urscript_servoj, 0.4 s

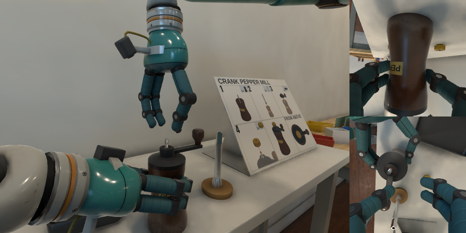R joints 99 79 -78 115 -76 87 -124, 409 -251 172, 1 -1 -100, 100 2 1, 38, tips 0 -28 145, 12 27 147, -12 27 147. L joints 70 25 -74 103 -135 25 112, 379 -223 75, 14 -90 -41, 99 16 -1, 46, tips 0 31 145, 12 -31 146, -12 -33 146. Torso joints 479. Base. Camera 177 -62 231, 73 -66 -17, -67 -74 0
servoj([1.7249, 1.3764, -1.3605, 2.0118, -1.3302, 1.5173, -2.1566]) # right
rq_move(178) # right
set_thumb([0.000, -0.028, 0.145]) # right
set_index([0.012, 0.027, 0.147]) # right
set_middle([-0.012, 0.027, 0.147]) # right
servoj([1.2266, 0.4429, -1.2849, 1.8036, -2.3596, 0.4407, 1.9562]) # left
rq_move(161) # left
set_thumb([0.000, 0.031, 0.145]) # left
set_index([0.012, -0.031, 0.146]) # left
set_middle([-0.012, -0.033, 0.146]) # left
set_torso([0.479])
set_base([0.000, 0.000, 0.0000])

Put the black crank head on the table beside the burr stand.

servoj([1.7335, 1.3754, -1.3388, 2.1352, -1.3149, 1.5112, -2.0294]) # right
set_index([0.012, 0.026, 0.147]) # right
servoj([1.2260, 0.4444, -1.2847, 1.8048, -2.3632, 0.4389, 1.9529]) # left
rq_move(192) # left
set_thumb([0.000, 0.000, 0.133]) # left
set_index([0.012, -0.005, 0.138]) # left
set_middle([-0.012, -0.006, 0.137]) # left
set_base([0.000, 0.000, 0.0001])
